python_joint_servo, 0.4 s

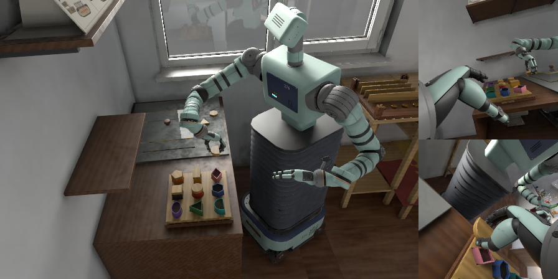R joints 65 32 -47 88 144 -126 -41, 424 -66 137, 0 1 -100, -87 50 0, 32, tips 13 17 104, 20 62 105, 5 63 105. L joints -25 19 24 136 117 -67 -8, 307 246 164, 27 -74 -62, -84 14 -53, 81, tips 13 10 103, 18 -89 104, 3 -90 105. Torso joints 202. Base. Camera 927 790 1005, -38 -68 -63, -85 53 -6
right.servo_j([1.134, 0.567, -0.820, 1.542, 2.515, -2.206, -0.709])
right.gripper.move(0.032)
right.move_thumb(0.013, 0.017, 0.104)
right.move_index(0.020, 0.062, 0.105)
right.move_middle(0.005, 0.063, 0.105)
left.servo_j([-0.428, 0.339, 0.422, 2.368, 2.038, -1.170, -0.131])
left.gripper.move(0.081)
left.move_thumb(0.013, 0.010, 0.103)
left.move_index(0.018, -0.089, 0.104)
left.move_middle(0.003, -0.090, 0.105)
torso.move(0.202)
base.move(0.000, 0.000, 0.000)

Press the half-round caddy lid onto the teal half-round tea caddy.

right.servo_j([1.138, 0.562, -0.822, 1.535, 2.515, -2.206, -0.709])
right.gripper.move(0.018)
right.move_thumb(0.017, 0.050, 0.091)
right.move_index(0.018, 0.044, 0.100)
right.move_middle(0.005, 0.046, 0.099)
left.servo_j([-0.425, 0.342, 0.424, 2.361, 2.043, -1.172, -0.133])
base.move(0.033, 0.061, 0.003)
